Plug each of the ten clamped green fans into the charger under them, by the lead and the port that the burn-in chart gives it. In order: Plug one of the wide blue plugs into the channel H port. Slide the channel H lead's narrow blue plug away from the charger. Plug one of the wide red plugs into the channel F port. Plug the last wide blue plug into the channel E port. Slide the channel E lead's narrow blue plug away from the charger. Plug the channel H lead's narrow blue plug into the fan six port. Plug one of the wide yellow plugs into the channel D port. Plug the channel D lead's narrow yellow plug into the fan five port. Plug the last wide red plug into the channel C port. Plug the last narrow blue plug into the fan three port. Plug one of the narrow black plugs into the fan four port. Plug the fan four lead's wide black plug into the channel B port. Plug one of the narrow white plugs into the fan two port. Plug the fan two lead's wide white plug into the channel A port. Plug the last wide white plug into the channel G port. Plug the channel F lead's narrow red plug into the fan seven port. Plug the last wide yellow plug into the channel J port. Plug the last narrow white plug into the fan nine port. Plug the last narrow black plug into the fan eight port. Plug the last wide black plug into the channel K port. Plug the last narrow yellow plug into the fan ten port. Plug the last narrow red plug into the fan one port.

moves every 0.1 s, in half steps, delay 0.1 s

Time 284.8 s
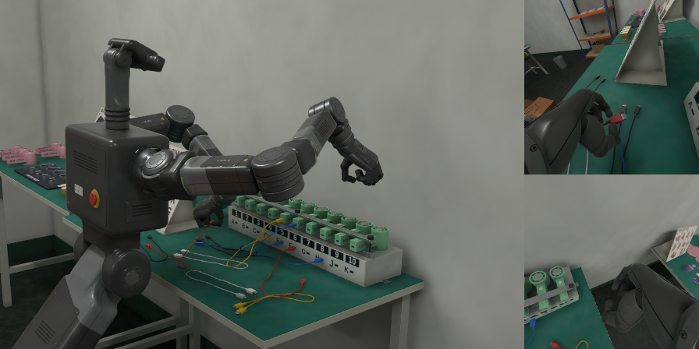C514 R560609673496596529598510481011t517529607i517566608m506543574r490540565l479539560e503582596 L459672774512592538594502465004t518467606i519440608m506455565r490458558l479459552e429591789

L609514526502562498500t500493497
L587536523502548498500i501508497
L567550521500534498500
L543552519500518500500i501508496e511544486
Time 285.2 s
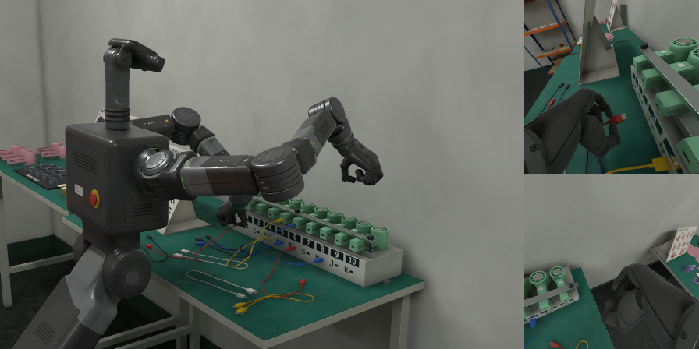C514 R560609673496596529598510481011t517529607i517566608m506543574r490540565l479539560e503582596 L480675779525591532574503432004t518467606i518440608m506455563r489457556l478458551e434592783

L529538520e506538491
L517522516500502498500e500532498
L510512512t500494497i501507496m500500499e498522502
L503506507t500496498i501504497e500516500
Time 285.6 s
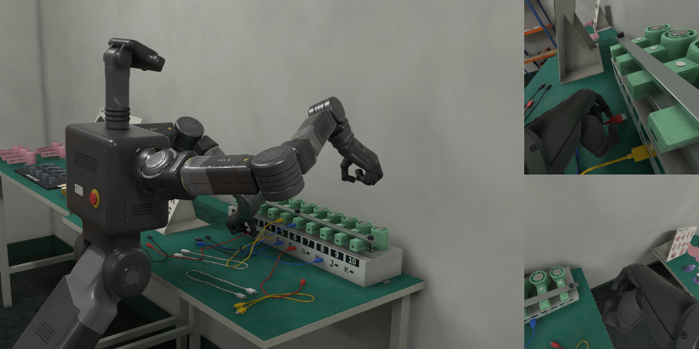C514 R560609673496596529598510481011t517529607i517566608m506543574r490540565l479539560e503582596 L488683782527591530568504427004t518467606i518440608m506455563r489457556l478458551e436599781

Lt500497499i501504498m500500501e500506500
L498500500m500500502r500500501l501501501
Lm500500503r500501502
Ll501501502
